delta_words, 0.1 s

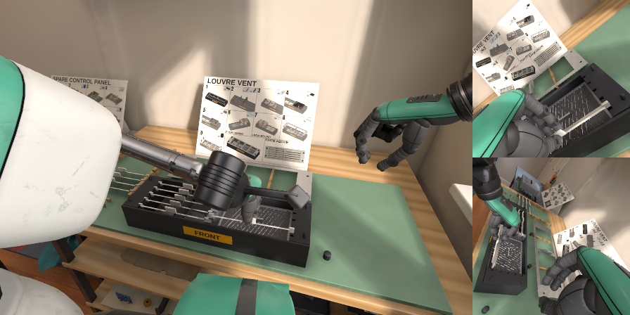R 240 237 372, -13 98 13, -74 -19 64, 15, tips 15 32 124, 23 61 125, 6 62 125, -10 41 66, -21 39 60. L 22 380 379, 2 99 11, -26 11 -96, 0, tips 15 -38 124, 24 -52 126, 6 -53 125, -10 -42 56, -22 -42 51. Base. Camera 499, -1 52 85, 100 1 0

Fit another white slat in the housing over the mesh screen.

R right 0 open 1t500500500m500500500l499500499 L up 1 away 2 tipleft 1 open 1t502485495i497507497m500506497r500500500l500500500
